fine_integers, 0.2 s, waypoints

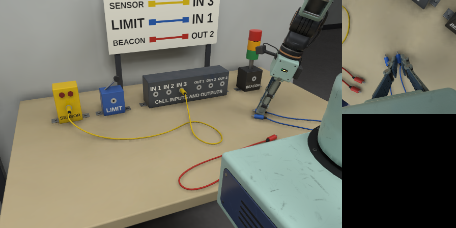R 531 -253 823, 16 20 -97, 78 -62 0, 13. Base. Camera -132 315 1250, 82 -31 -48, -36 -93 0
53143,-25292,82279,-27067,-13100,-3611,1276,0,0,0

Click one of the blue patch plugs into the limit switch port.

53143,-25293,82879,-27074,-13108,-3624,0,21,2,1
